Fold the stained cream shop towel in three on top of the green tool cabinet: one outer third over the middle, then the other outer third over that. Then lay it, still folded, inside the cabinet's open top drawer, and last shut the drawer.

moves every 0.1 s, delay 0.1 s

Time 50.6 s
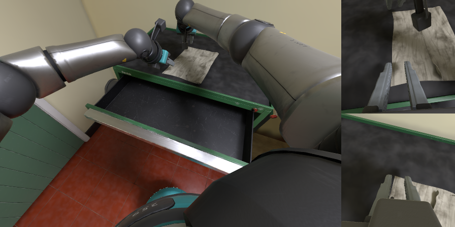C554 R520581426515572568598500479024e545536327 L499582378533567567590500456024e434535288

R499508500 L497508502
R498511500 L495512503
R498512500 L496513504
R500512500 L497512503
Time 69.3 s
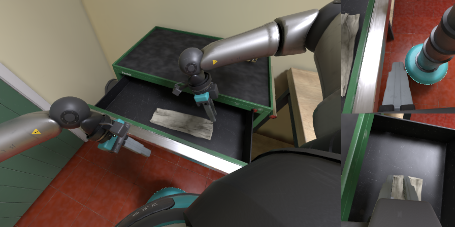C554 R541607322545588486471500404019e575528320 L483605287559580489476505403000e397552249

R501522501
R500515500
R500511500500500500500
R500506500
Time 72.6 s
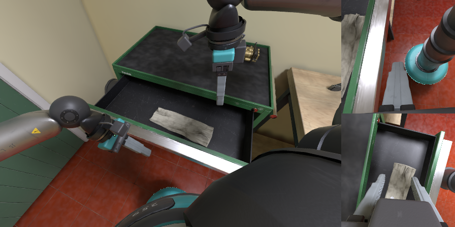C554 R536569318524597494475500403051e589514310 L484604289559580489476505403000e398552250

Re501496499 L507499518
L509500523
L513500530
L517500540
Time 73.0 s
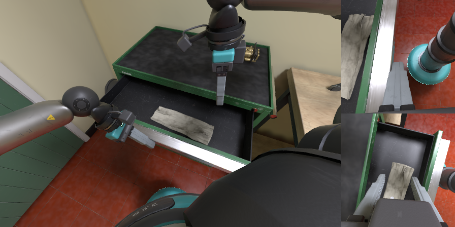C554 R536569318524597494475500403051e589513310 L488604298559580488475504403000e403552259

L519500545
L519500546
L519500546
L520500546
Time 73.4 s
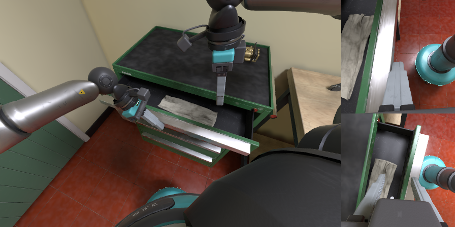C554 R536569318524597494475500403051e589513310 L495604316559580488475504403000e416552273

L519500546
L519500543
L515500535
L512500526
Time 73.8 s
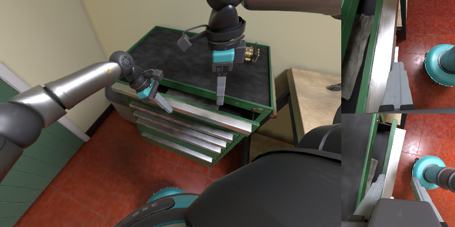C554 R536569318524597494475500403051e589513309 L502604333559580489476504403000e432550283

L509500520
L508500517
L507500515
L506500512
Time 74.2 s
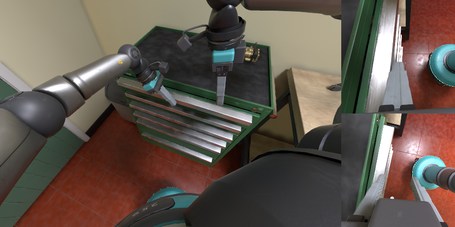C554 R536569318524597494475500403051e589513309 L506604341559580489476505403000e441548287

L502500506
L500500502
hold
hold
L498499494500500500510
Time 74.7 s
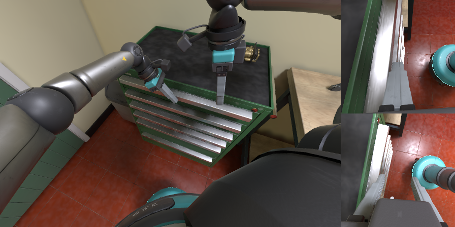C554 R536569318524597494475500403051e589513309 L506604342559580489476505403000e443548288

L494496488500500500513
L490491479
L488484471500500500533
L488473471
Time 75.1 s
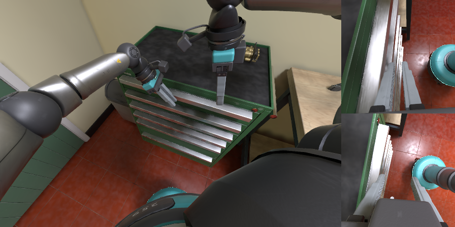C554 R536569318524597494475500403051e589513309 L503601336559580490476505403017e431548283

L489462475500500499540
L492459479499501499540
L493462483499501500540
L495472488
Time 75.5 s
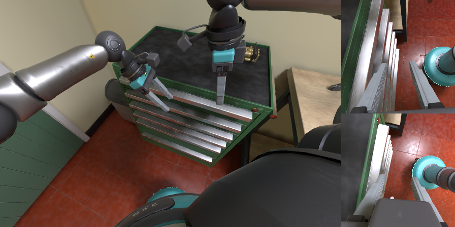C554 R536569318524597494475500403051e589513309 L499586325559580490476505403053e420542280

L497483492
L499492497
L500497500
hold
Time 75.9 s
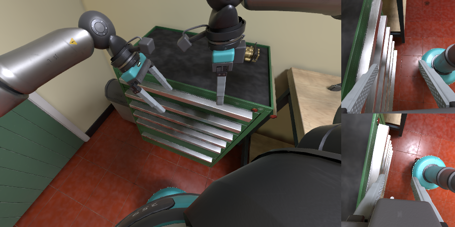C554 R536569318524597494475500403051e589513309 L498579323559580490476505403080e418540279

hold
hold
hold
hold
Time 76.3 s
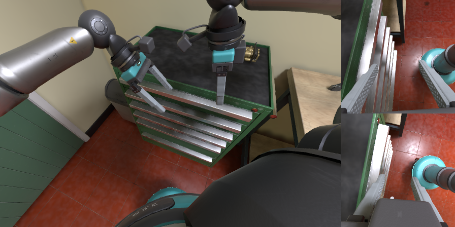C554 R536569318524597494475500403051e589513309 L498579323559580489476505403080e418540279

hold
hold
hold
hold
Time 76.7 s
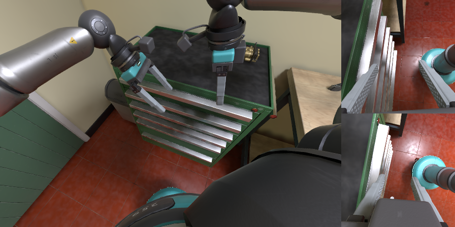C554 R536569318524597494475500403051e589513309 L498579323559580489476505403080e418540279

done
